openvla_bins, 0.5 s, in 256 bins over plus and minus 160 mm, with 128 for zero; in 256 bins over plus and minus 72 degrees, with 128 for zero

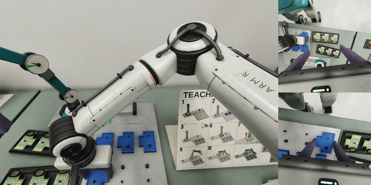R -138 278 409, 0 75 67, -100 3 -3, 71. L -335 78 221, 0 75 66, -95 20 -23, 128. Base. Head -18 41. Camera 514, 0 -75 -66

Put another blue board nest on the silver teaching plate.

128 132 132 128 128 128 121 128 128 128 128 128 128 255 128 128 128 128 128
